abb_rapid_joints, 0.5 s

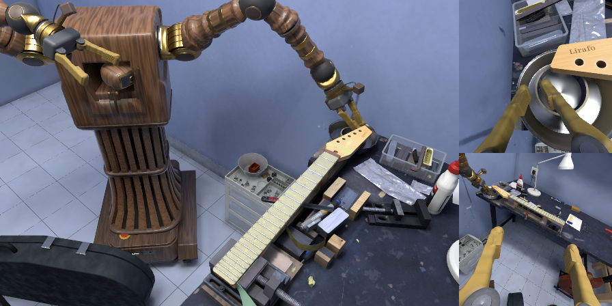R joints 145 35 70 124 88 20 47, 387 54 324, 43 81 -41, 89 -45 6, 100. L joints 141 35 -64 98 117 -30 66, 296 773 47, 44 55 -71, 79 -61 0, 18. Torso joints 215. Camera 1159 289 731, -74 7 -67, 8 100 1
T_ROB_R: MoveAbsJ [144.9,34.6,70.0,124.2,88.0,19.9,46.9], vmax, fine, tool0;
T_ROB_R: g_MoveTo 100.0;
T_ROB_L: MoveAbsJ [141.0,34.7,-63.7,98.1,117.0,-29.6,66.4], vmax, fine, tool0;
T_ROB_L: g_MoveTo 18.0;
Set_torso [214.7];

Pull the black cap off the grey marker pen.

T_ROB_R: MoveAbsJ [144.8,34.7,70.1,124.0,88.3,19.9,46.6], vmax, fine, tool0;
T_ROB_L: MoveAbsJ [150.6,21.8,-67.0,108.8,110.0,-25.3,73.2], vmax, fine, tool0;
T_ROB_L: g_MoveTo 34.0;
